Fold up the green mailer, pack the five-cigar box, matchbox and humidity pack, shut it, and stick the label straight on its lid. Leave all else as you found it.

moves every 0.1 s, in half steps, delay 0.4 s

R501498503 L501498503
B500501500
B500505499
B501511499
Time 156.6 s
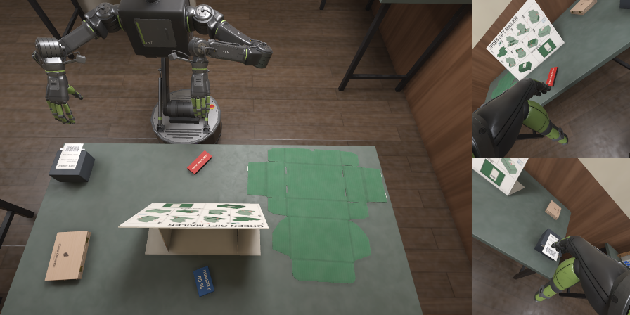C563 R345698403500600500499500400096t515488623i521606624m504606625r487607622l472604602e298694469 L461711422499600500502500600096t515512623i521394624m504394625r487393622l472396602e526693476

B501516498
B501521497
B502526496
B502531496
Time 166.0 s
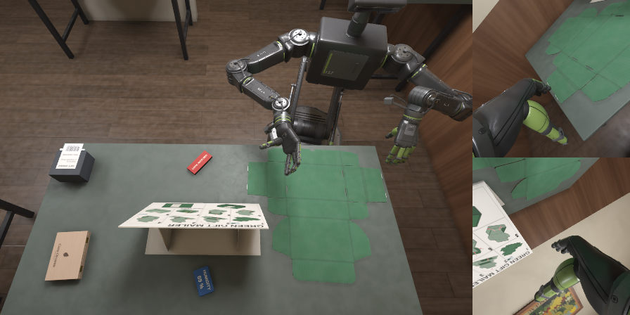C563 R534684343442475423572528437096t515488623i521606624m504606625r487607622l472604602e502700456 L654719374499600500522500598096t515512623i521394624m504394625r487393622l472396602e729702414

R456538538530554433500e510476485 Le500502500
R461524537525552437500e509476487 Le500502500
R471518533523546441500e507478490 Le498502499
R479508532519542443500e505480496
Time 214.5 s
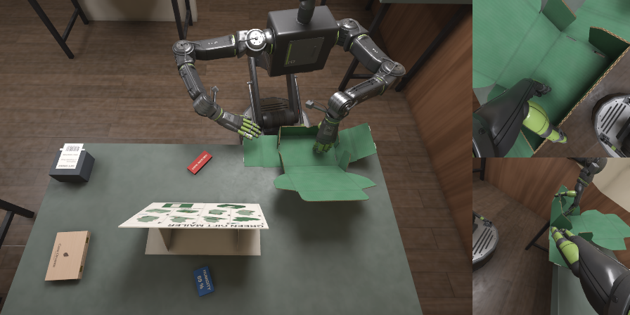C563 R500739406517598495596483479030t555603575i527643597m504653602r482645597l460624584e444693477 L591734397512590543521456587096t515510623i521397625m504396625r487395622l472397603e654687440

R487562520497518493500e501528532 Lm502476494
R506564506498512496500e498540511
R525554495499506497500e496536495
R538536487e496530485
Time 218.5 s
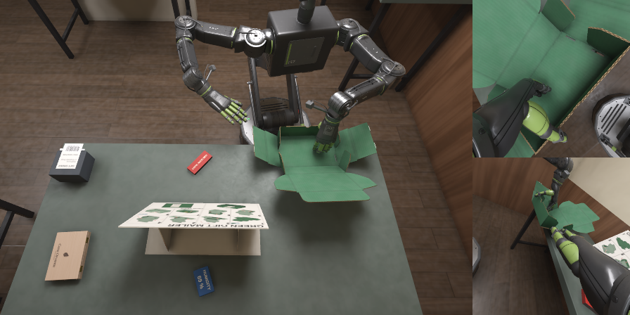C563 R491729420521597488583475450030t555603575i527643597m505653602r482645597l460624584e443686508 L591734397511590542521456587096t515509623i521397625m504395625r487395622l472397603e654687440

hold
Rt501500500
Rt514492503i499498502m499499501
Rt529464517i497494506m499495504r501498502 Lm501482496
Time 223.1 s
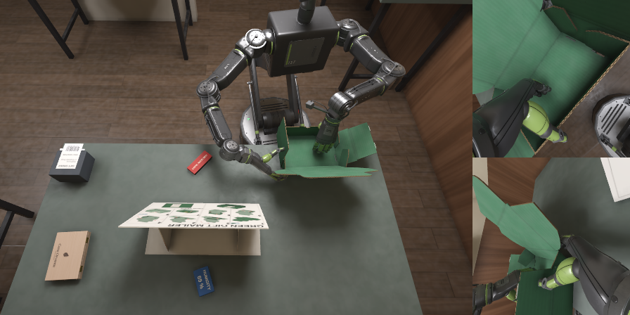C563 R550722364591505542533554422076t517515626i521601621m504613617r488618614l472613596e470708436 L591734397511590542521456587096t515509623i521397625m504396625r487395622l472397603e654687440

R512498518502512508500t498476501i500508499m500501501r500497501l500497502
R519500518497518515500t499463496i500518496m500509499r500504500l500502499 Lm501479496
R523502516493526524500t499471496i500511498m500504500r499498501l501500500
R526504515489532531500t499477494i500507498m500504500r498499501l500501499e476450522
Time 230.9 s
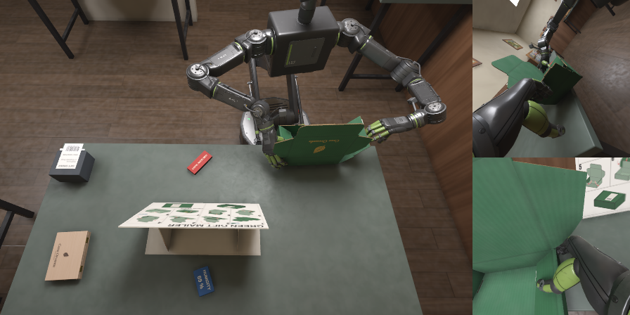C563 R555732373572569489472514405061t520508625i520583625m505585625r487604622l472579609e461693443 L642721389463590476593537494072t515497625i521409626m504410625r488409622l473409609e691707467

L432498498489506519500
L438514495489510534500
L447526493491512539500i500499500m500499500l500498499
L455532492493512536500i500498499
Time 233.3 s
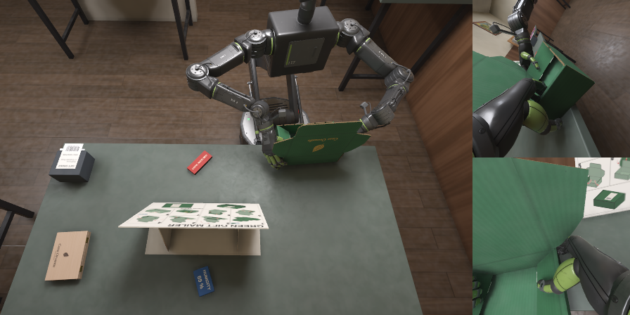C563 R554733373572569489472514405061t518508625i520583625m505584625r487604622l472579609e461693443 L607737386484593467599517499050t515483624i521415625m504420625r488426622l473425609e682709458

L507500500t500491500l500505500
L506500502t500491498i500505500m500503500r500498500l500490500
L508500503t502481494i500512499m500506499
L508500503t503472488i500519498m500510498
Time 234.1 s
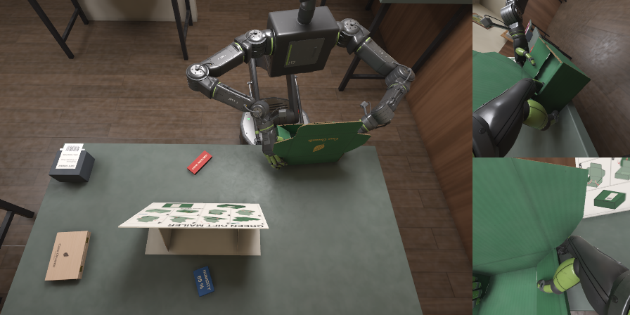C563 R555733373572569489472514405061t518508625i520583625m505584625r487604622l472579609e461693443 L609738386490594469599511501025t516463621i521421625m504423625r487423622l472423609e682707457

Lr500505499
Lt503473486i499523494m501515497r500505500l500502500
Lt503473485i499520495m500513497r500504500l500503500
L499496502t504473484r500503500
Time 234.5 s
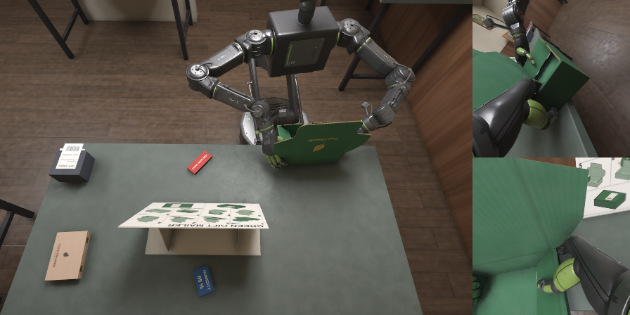C563 R555733373572569489472514405061t518508625i520583625m505584625r487604622l472579609e461693443 L610738386488594469599512500019t516459620i521424625m504425624r487426621l472423609e683708458

Lt504474485i500515495m500509497r500504500l500503500
R501500498 L497496498i499516495m500510497
R503500481 L498496482r500503500l500502500
R506500463 L500496464t504473484i499517495m500511497r500504499l500503500
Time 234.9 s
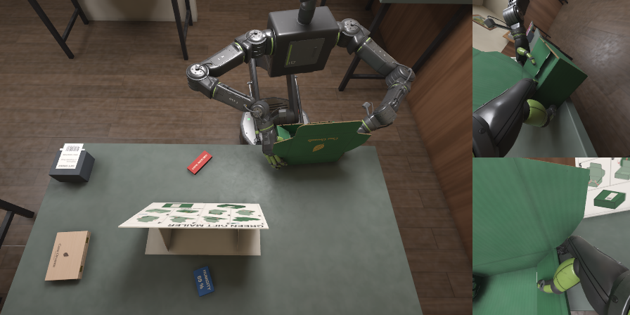C563 R555733373572569489472514405061t518508625i520583625m505584625r487604622l472579609e461693443 L611739386488594469599513501003t516453619i521435624m504435624r487432620l473426609e683708459

R507502454 L502496453t504472483i500517494m500511496e470490473
R505500453 L501494452
R505500453 L501494452t504471482i499518493m501512495r501504499l500502500
R505500453 L501496455
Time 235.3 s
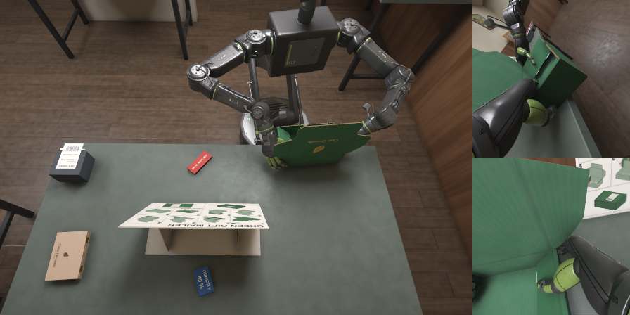C563 R555733370572569489472514405061t518508625i520583625m505584625r487604622l472579609e462693442 L611739383488594469599513501003t516453620i521435624m504435624r487435621l473429609e682708457

R505500453e528494476 L501496452499500502500
R504500457e528492476 L501496455i500518494l500503500
R503500473 L501494474
R503500492 L500494493
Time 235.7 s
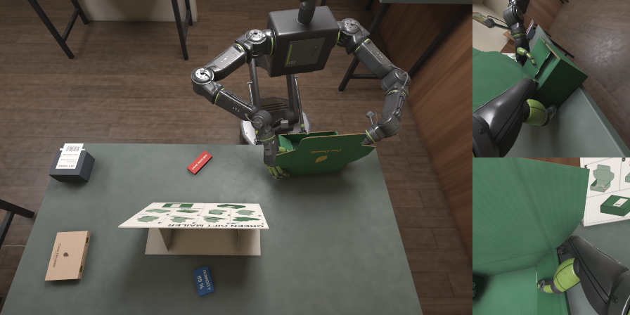C563 R556733360572569489472514405061t518508625i520583625m505584625r487604622l472579609e466693437 L612739373488594469599513500003t516453620i521435624m504435625r488435621l473431609e675707452

Ll500502500
hold
L499496502499498502500
L501496503499494509500t504471482r500504499l501503499
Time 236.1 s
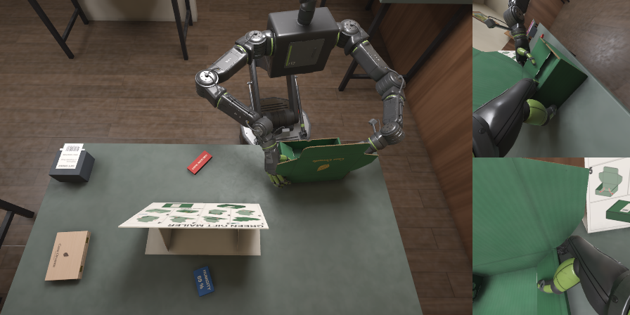C563 R556733352572569489472514405061t518508625i520583625m504584625r487604622l472579609e471692433 L613739365487594469599513500003t516453620i521435624m505435625r488435621l473434609e668706446

L501498503499492516500
L501498503501494503500
L499494502500496486500e496474492
L496494499500498478500i499516494m500511496r500506498l500502500
L497496501502498479500
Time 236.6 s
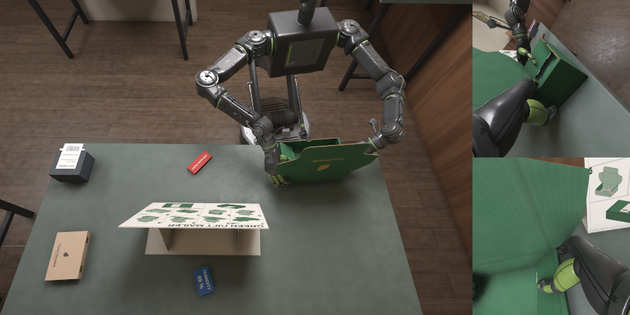C563 R556733352572569489472514405061t518508625i520583625m504584625r487604622l472579609e471692433 L613738365486594469599515502003t516453620i522435624m505436625r488435621l473434609e668706447

L499498502501500488500
L501498503499500497500l500502500
L503498502499498512500
L503498502498498521500
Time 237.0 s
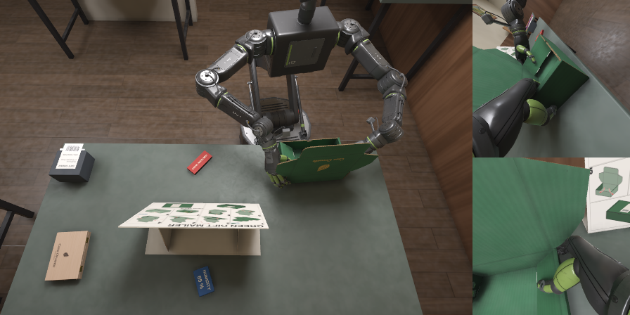C563 R556733352572569489472514405061t518508625i520583625m504584625r487604622l472579609e471692433 L613738365495595469600506504003t516454621i522436624m505436625r487436621l473435609e667702446

L504498501499500516500
Ll500503499
L500496500499498502500
L499496502
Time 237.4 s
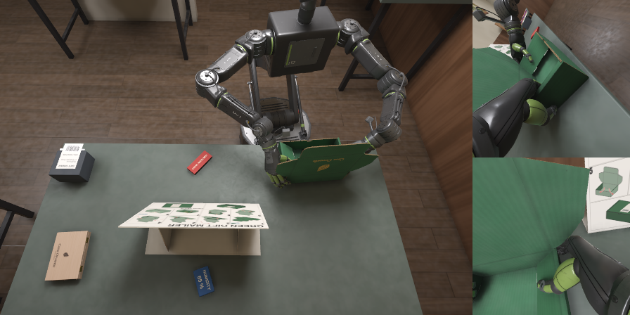C563 R556733352572569489472514405061t518508625i520583625m504584625r487604622l472579609e471692433 L613738365495595469600506504003t516454621i522436624m505436625r487436621l473435609e668703446

hold
L501498503497498501500t504473484i499514495m500510496r501505498l501503500
L501506503490498501500t502480490i499510497m500508497r501504499
L499516504483498501500t501487494i499506498m499506498r501503499l501502500
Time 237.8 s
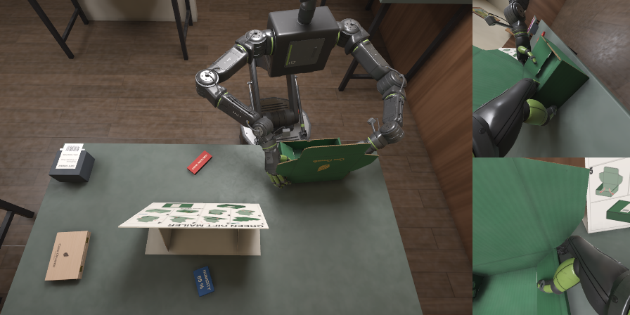C563 R556733352572569489472514405061t518508625i520583625m504584625r487604622l472579609e471692433 L613739365489594469599513504003t516454621i522436624m505436625r487435621l472434609e669705447

L498524506481498499500t501491496i499503499m499505498
L499530504486500500500t501494498i499502500m500504499r500503499
L501530503493500500500t501495499i500501500m500503499r500502499
Lt502496499i500499500
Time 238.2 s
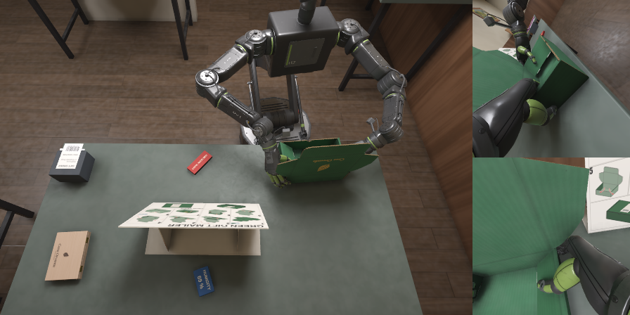C563 R556733352572569489472514405061t518508625i520583625m504584625r487604622l472579609e471692433 L613739365489593466599513503003t516454621i522436624m505436625r488435621l473434610e670706448

Lt502496499m500502500
Lt502496499r500501500
L501514503504500498500l501501499
L502506501507500497500
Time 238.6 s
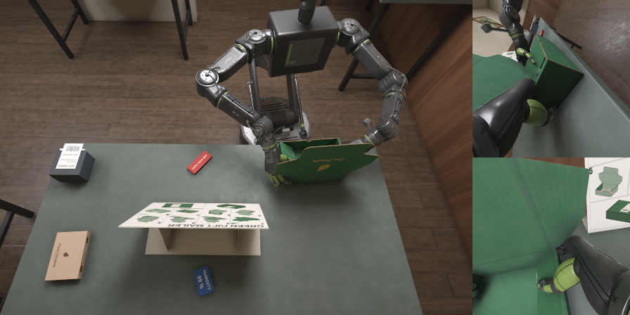C563 R556733353572569489472514405060t518508625i520583625m504584625r487604622l472579609e471692433 L612740365489589455599514502005t515456622i521435625m504436625r488435621l472434610e674709451

L502504501506500499500
Lt502496499i500502500l501500500
Ll501499500
L502506504501500498500
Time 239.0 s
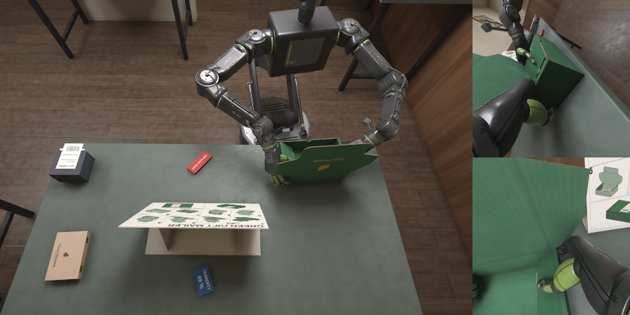C563 R556733352572569489472514405060t518508625i520583625m504584625r487604622l472579609e471692433 L612740365489590458599513503006t515457622i521434624m504436625r488435621l473434609e673709450

Li500502500
R501496503501500498500 Ll499499500
R493478510514504486500
R482458519528510473500 Lt502495498i500502499
R464446517529510471500
R448452513527508475500 L503504502
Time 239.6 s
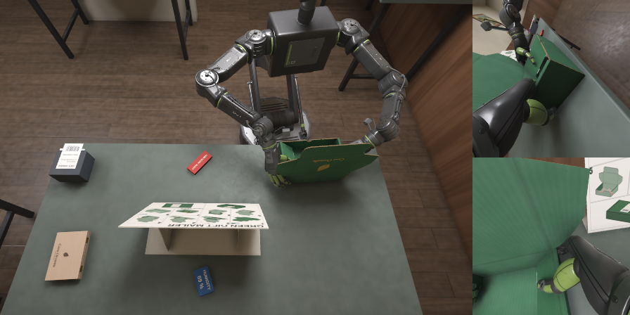C563 R556733352572569489472514405061t518508625i520583625m504584625r487604622l472579609e471692433 L612740365489590458599513503006t515457622i521436625m504436625r488435621l474433609e673708450

R432458508522504478500t499499500i500502501m500503501r500502500l500503500 Lt503495499i500501500r500501499
R420464502517502485500t500488499i500512500m500514500r500492500l500515499
R412472502506496494500t500479499i500522499m500521500r500502500l500523494
R443484503t500481498m500521498r500503500 Lr500500499
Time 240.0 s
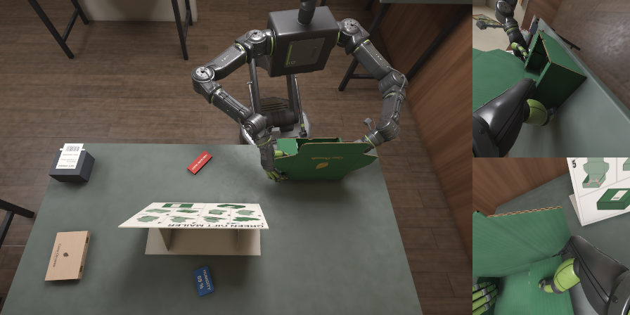C563 R549723356584555497471540413057t515510625i521583625m504581625r487604622l472579609e466691438 L612740366489590458599513503006t515457622i521436624m504436625r488435621l473432609e673708450

R482494502m500512500l500510495 Lt503494498
Rt500497500m500504500
R502498501m500499500 L502498501500500500500r500499500
hold
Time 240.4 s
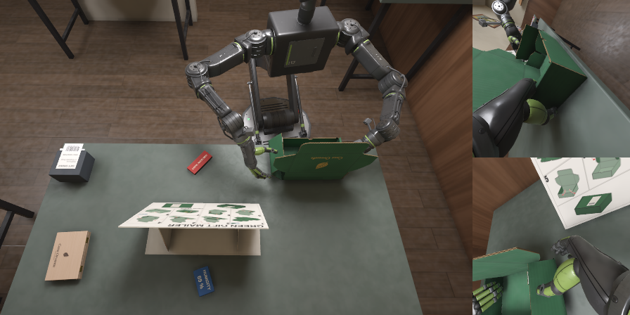C563 R534718356587549501474547416091t515494624i521601625m504599626r487603622l472596606e461691443 L612740365489590459599513503006t515457623i521436625m504436625r488434621l473432609e673708450

hold
Lm500503499r500499501
hold
hold
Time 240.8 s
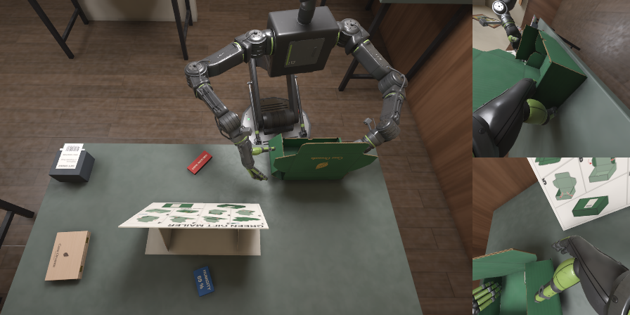C563 R533718356587550501474547416096t515488623i521605624m504605625r487606622l472604603e460692444 L612740365489590459599513502006t516457623i521436625m504435626r487433620l473432609e673708450

R488494507
R467488509497496501500t500501500i500499500r500499500
R453488509487488506500
R448490509474478509500i500499500m500499500l500499501
R466492508463468512500
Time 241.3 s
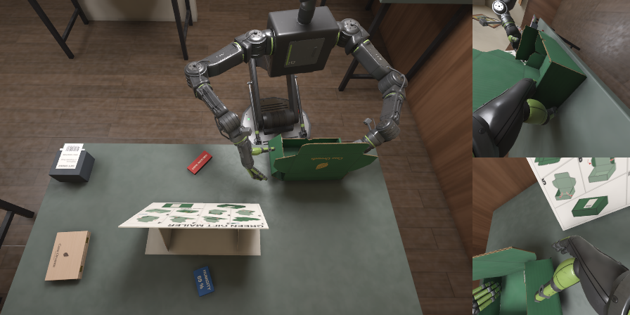C563 R533718356587550501474547416096t515488623i521605624m504605625r487606622l472604602e460692444 L612740365489590459599513502006t516456623i521436625m504435626r487432621l473432609e673708450

R491492511455462510500t500501501i500499501m500498501r500499500
R507494512449458512500
R510496514446456512500t500502501m500498500r500498500l500499500
R510496514446456512500
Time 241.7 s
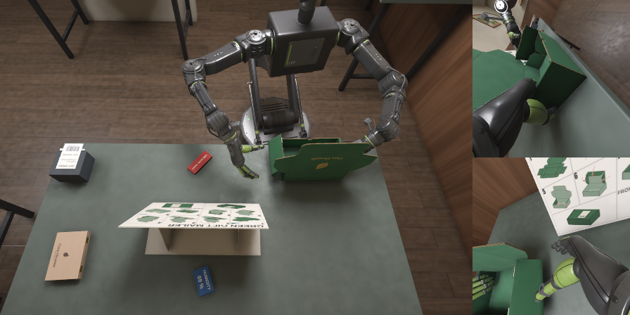C563 R522716357584554504483534408096t515489623i521604624m504605625r487605622l472603603e456693449 L612740365489590459599513502006t516456623i521436625m504435626r487432621l473432609e673708450

R510494514447456510500i500499500l500502499
R510494514447456510500l500500501
R510496514446456512500t500501500i500498500m500499500r500499500l500502499
R510496514446456512500l500498501
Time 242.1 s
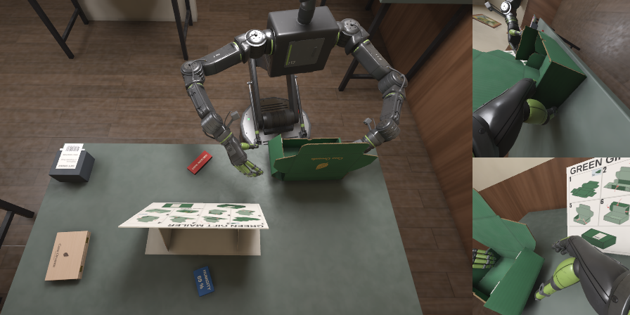C563 R523716360577563508513497401096t515491624i521603625m504603626r487603622l472602603e455697451 L612740365489590459599513502006t516456623i521435625m504435626r487432621l473432609e673708450

R509496516447456510500t500501500m500498500r500499500l500501499e513514484
R511496517447456510500r500499500l500497502
R511496517446456512500t500501500i500499500m500498500r500499500l500502499
R510498514448456513500m500499500r500498500l500497502
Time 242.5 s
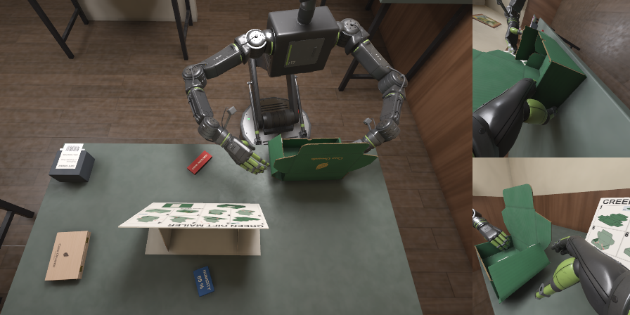C563 R524716362570571505545462419094t515492624i521601625m504602625r487602622l472603603e456701450 L612740365489590459599513502006t516456623i521435625m504435626r487432621l473432609e673708450

R509496516449456512500t500502500i500498500m500499500l500499501
R509498516449458512500m500499500l500497502
R512500515450460510500t500502500i500498500m500497500r500499500
R514506514455464506500t500505501i500497501m500498500r500498500l500498501
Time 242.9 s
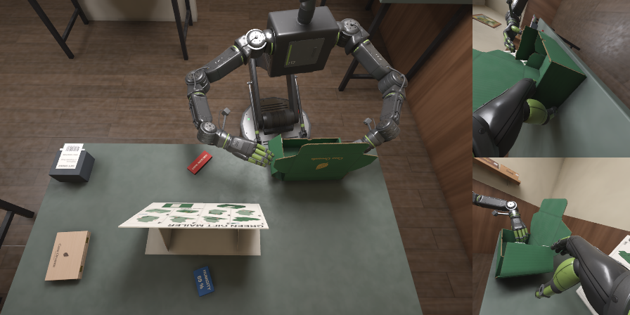C563 R526716365563577498569442458091t515494624i521600625m504600625r487601622l472603603e459705446 L612740365489590459599513502006t516456623i521435625m504435626r487432621l473432609e673708450

R517516511464470503500t500501500i500499500r500499500l500499500e515506488 Lt502493497l499500500
R521526509475480498500t500508501i500496501m500498500r500496500l500497501
R526532508483486493500t500499499i501501499m500499500r500499500l500499501
R532538507488492489500t500503499i501497499m500495500r500496500l500497502
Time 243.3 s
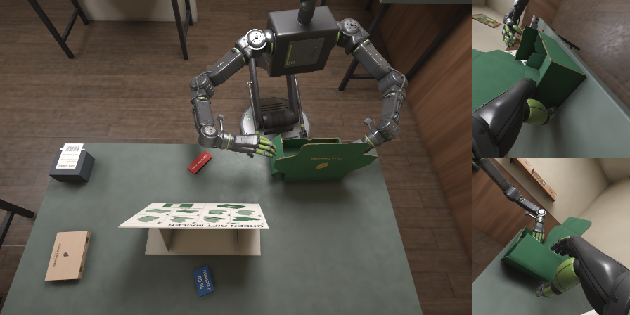C563 R528717368560578486580440509085t515497625i520597626m504597625r487599622l472599605e465707440 L612740365489590459599513502006t516456623i521435625m504435626r487432621l473432609e673708450

R535536504491496489500t500502499m500495500r500496500l501496502e516542498
R543524504495496489500t500504500i500497500m500498500r500495500
R553508504498496492500t500502500i500497500m500498500l500498501
R557492504500498493500i500497501
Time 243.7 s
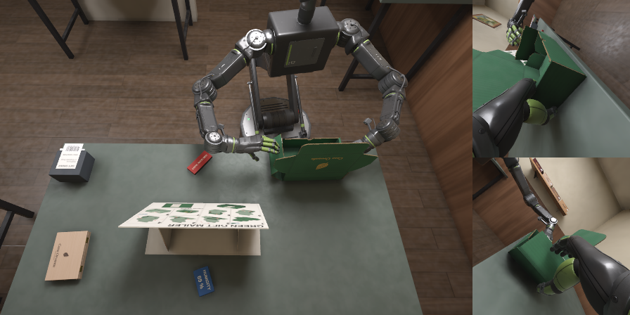C563 R532723369565574482576440526081t515500625i521595626m504596625r488597622l472597606e466710439 L612740365489590459599513502006t516456622i521435625m504435626r487432621l472432609e673708450

R560484504501498496500m500498500
R552480494499500502500i500498500
R539478478499504509500t499502500i500498500m500498500r500498500l500498501 Ll501501500
R527484475499506516500t500508500i500498500r500494500l500495501 Lt502494498
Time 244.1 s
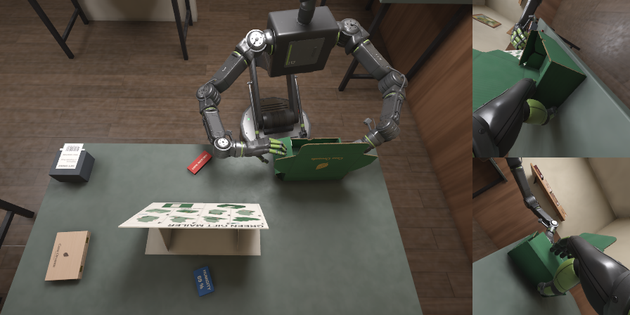C563 R542727369571568482570435530073t516503624i521591625m504592625r488592622l472593608e470717439 L612740365489590459599513502006t516456622i521435625m504435626r487432621l472432609e673708450

R518494481498508521500t500510500i500498500 Lt502497499i500501500m500502500
R513506492498510525500t500510500i500497500m500498500r500495500l500496500
R511514502498510528500t500508500i500496500m500497500r500496500l500497500e490474501 Lt502495498
R510524507498512532500t499507500i500496500m500496500r500496500l500497500
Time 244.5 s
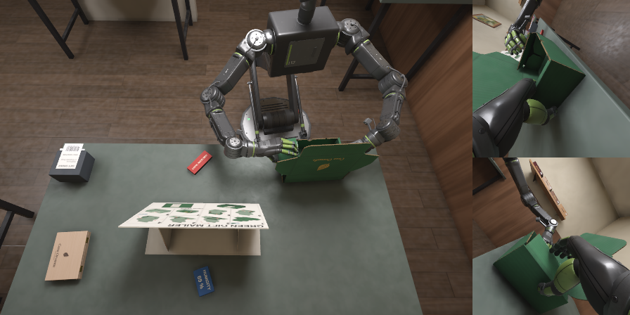C563 R553723366567572480574439529070t516504624i521589626m504590625r488589622l472590609e476716433 L612740365489590459599513503006t516456622i521435625m504436625r487432621l473432609e673708450

R511532509497514537500t500506500i500496500m500496500r500497500l500497500 Lt501496499
R509534508498512532500t500506500i500496500m500496500r500497500l500497500
R506530506499508523500t501506500i500496500m500496500r500497500l500497500
R502522504499506516500t501506500i500496500r500496500l500497500
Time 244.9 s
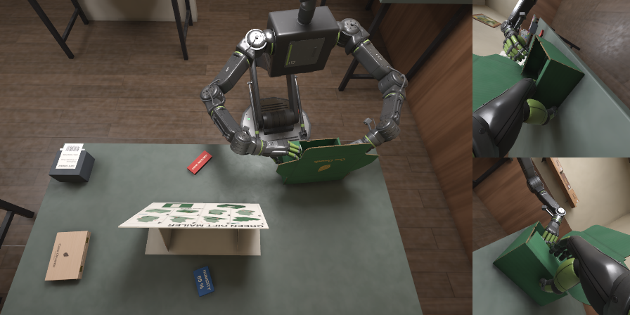C563 R554726365552582475585454524060t516512624i521586625m504587625r488584622l472585609e475712432 L612740365489590459599513503006t516456622i521435625m504436626r487432621l473433609e673708450

R499516502498504513500t501506500m500497500l500497500 Lt502495498
R499512502499504512500t501506500i500497500m500497500r500497500l500497500 Lt502494497i500502499m500503499
R499512502502502508500t501505499i500496500m500497500r500497500l500497500
R497510501502502508500t501505499i500495500m500497500r500496500l500497500 Lt501496499i500501500m500502499
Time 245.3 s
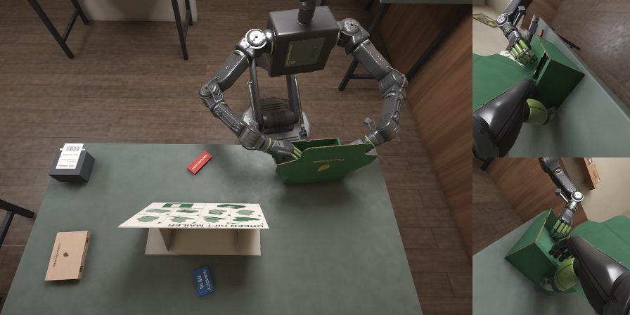C563 R554733365531590470595473518051t514516624i521582625m504582625r488580622l472581609e474708433 L612740365490590459599513503006t516456623i521435625m504436626r487432621l473433609e673708450

R496510502502502508500t501505500i500495500m500497500l500497500
R496508502502502508500t501505500i500495500m500497500r500497500
R496506502503502507500t501507499i500494499m500496499r500497500l500497500
R497504501501502506500t501508498i500493499m500496499r500497500l500497500
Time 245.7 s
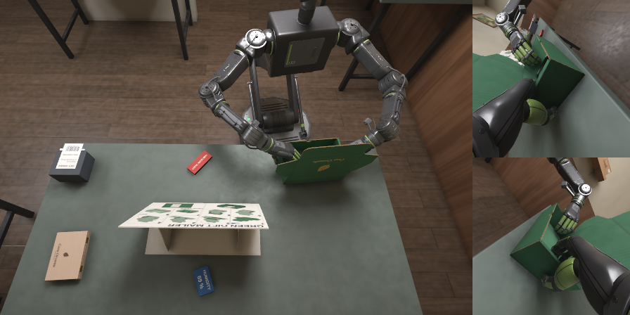C563 R553736365523592470597480515043t515520624i521579625m504579625r488576622l472577609e474707432 L612740365490590459599513503006t516456622i521435625m503436626r487432621l473433609e673708450

R494504501501502506500t501508498i500493499m500496499r500497500l500497500 Lt502494497i500502499
R494502501501502506500t501508499i500493500m500497500 Lt502493497i500503499m501503499
R496502502t501508499i500493499m500497500r500498500l501498500 Lt501496498i500501499m501502499
R496500502t501508499i500492499m500497500r500498500l501498500 Lt501496499i500501500
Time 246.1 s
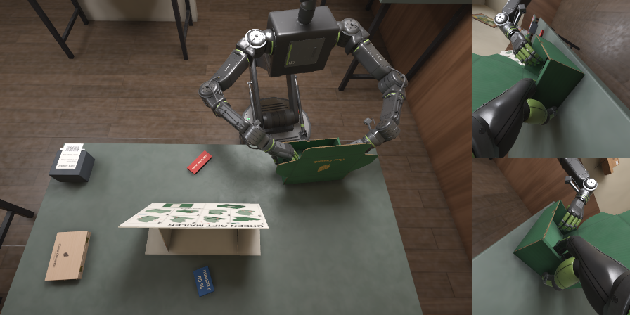C563 R552737365518594470598486514034t515525624i521575625m504574625r488572622l472574609e474706432 L612740365490590459599513503006t516456623i521435625m503436626r487432621l473433609e673708450

R496500502t502510498i500492499m500496500r500497500l500497500
R497500501t502510497i500491498m500495499r500497500l500497500
R497500501t502511497i500489498m500494499r500497499l500497500
R494500501t502513496i500488497r500496499
